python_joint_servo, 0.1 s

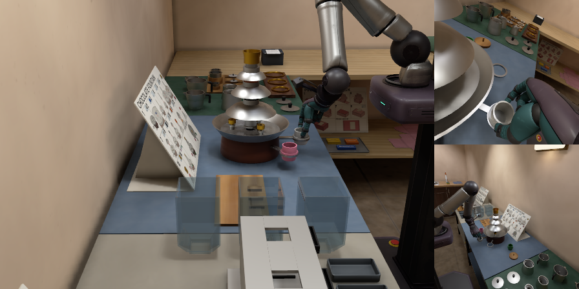R joints 19 50 45 133 89 -72 15, 378 -7 80, 26 0 -96, -2 -100 0, 26, tips 15 18 124, 15 73 125, 6 45 63, -10 43 56, -22 42 51. Torso joints 689. Base. Camera 685 1435 642, -2 -92 -39, -100 2 -1
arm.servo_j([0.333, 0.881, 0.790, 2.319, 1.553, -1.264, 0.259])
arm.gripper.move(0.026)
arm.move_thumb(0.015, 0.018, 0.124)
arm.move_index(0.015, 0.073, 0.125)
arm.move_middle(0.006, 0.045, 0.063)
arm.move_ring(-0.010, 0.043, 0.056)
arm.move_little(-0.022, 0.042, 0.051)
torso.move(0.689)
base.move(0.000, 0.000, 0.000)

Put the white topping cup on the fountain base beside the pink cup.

arm.servo_j([0.332, 0.882, 0.789, 2.318, 1.552, -1.264, 0.260])
arm.gripper.move(0.030)
arm.move_thumb(0.015, 0.014, 0.124)
arm.move_index(0.015, 0.077, 0.125)
arm.move_ring(-0.011, 0.044, 0.055)
